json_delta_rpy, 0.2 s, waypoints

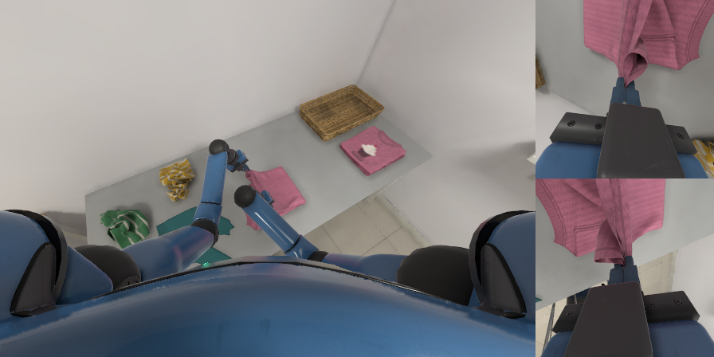R 386 -3 988, 20 -35 -91, 45 -79 41, 6. L 585 112 989, 20 -36 -91, -45 79 -41, 5. Base. Head 0 60. Camera 96 2 1736, 50 0 -87, 0 -100 0

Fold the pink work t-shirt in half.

{"right": {"position": {"x": 0.3, "y": -1.2, "z": -0.1}, "rotation": {"roll": 0.1, "pitch": 0.0, "yaw": 0.0}, "grip": 0.07}, "left": {"position": {"x": 0.4, "y": -1.2, "z": 0.0}, "grip": 0.00}, "base": {"forward": -10.2, "left": 17.4, "turn_left": 0.0}}
